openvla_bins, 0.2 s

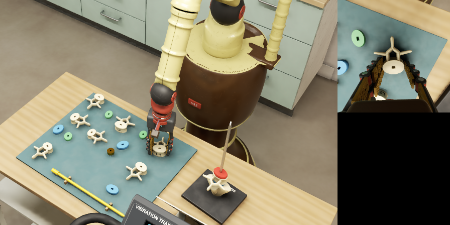R -33 129 1803, -5 69 72, 97 19 -11, 50. Base. Camera 1417, 5 -70 -72

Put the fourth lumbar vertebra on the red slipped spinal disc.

128 126 126 128 128 128 88 128 128 128
